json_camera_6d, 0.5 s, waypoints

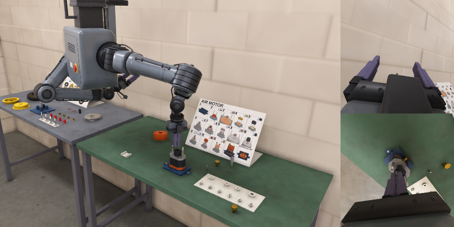R 30 150 1437, -2 94 35, 93 -11 35, 5. L -231 -252 1796, 74 -62 25, 52 31 -80, 94. Base. Camera 1640, 2 -94 -35
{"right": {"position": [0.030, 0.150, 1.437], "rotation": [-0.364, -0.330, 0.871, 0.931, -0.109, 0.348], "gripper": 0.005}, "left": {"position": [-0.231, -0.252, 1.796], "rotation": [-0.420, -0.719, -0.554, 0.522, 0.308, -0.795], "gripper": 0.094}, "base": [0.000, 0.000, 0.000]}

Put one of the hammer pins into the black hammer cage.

{"right": {"position": [0.031, 0.156, 1.439], "rotation": [-0.363, -0.330, 0.871, 0.931, -0.108, 0.347], "gripper": 0.000}, "left": {"position": [-0.231, -0.252, 1.795], "rotation": [-0.419, -0.719, -0.554, 0.522, 0.309, -0.795], "gripper": 0.094}, "base": [0.000, 0.000, 0.000]}
